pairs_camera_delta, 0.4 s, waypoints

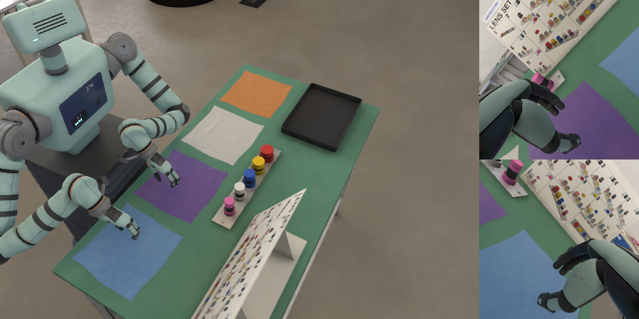R -338 217 1140, 3 66 75, 90 31 -30, 40, tips 13 13 104, 18 66 105, 4 66 105. L -247 74 1263, 2 66 75, -90 -32 31, 40, tips 13 -13 104, 18 -66 105, 3 -66 106. Base. Camera 1103, 0 -65 -76

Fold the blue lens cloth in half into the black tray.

R: position x=+0 y=+0 z=+0 rotation rx=-0.1 ry=-0.1 rz=+0.1 grip=+1 thumb thumb_x=+0 thumb_y=-1 thumb_z=+0 index index_x=+0 index_y=+0 index_z=+0 middle middle_x=+0 middle_y=+0 middle_z=+0 | L: position x=+0 y=+0 z=+0 rotation rx=-0.1 ry=-0.1 rz=+0.0 grip=-1 thumb thumb_x=+0 thumb_y=+1 thumb_z=+0 index index_x=+0 index_y=+0 index_z=+0 middle middle_x=+0 middle_y=+0 middle_z=+0 | base forward=-15 left=-83 turn_left=-3.9
